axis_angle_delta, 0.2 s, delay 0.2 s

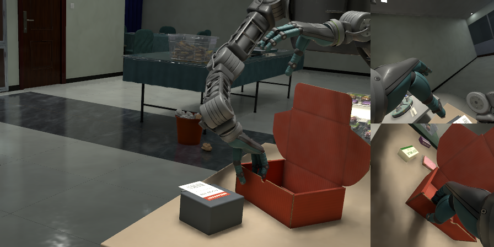R 516 -77 865, 11 18 -98, -85 52 0, 18, tips 15 30 124, 21 63 126, 4 63 125, -12 64 122. L 599 3 1218, 36 -52 -78, -74 35 -57, 96, tips 15 12 123, 21 -106 124, 4 -106 125, -13 -107 122. Base. Camera 1709 426 1312, -83 -50 -23, -53 85 6

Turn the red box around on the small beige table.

right position: 0.0 0.0 0.0; gripper: 0.3; thumb: 0.0 0.6 0.0; index: 0.0 -1.0 0.0; middle: 0.0 -0.9 0.0; ring: 0.0 -0.9 0.0
left position: 0.0 0.0 0.0; index: 0.0 0.0 0.0; middle: 0.0 0.0 0.0
